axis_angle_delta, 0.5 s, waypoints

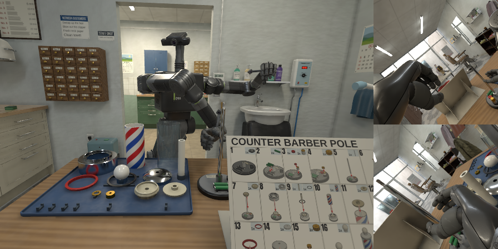R 549 -81 187, 99 -17 -2, -16 -99 5, 37, tips 14 21 124, 21 73 125, 3 74 125, -12 74 122, -28 75 109. L 442 269 426, 48 -51 -71, -39 60 -69, 16, tips 15 -31 124, 21 -62 125, 4 -62 126, -12 -62 122, -28 -65 109. Base. Camera 1103 -506 397, -87 45 -22, 46 89 2

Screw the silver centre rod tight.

right position: -1.7 0.3 0.1; rotation: -0.27 0.35 -0.90 0.1; gripper: 3.7; thumb: 0.0 0.0 0.0; index: 0.0 0.0 0.0; middle: 0.0 0.1 0.0; ring: 0.0 0.0 -0.1; little: 0.0 0.0 0.0
left position: 0.0 0.0 0.0; rotation: -0.06 -1.00 0.01 0.1; gripper: 1.6; thumb: 0.0 0.0 0.0; index: 0.0 -0.1 0.0; middle: 0.0 0.0 0.0; ring: 0.0 0.0 0.0; little: 0.0 0.0 0.0
base: 0.0 0.0 0.0
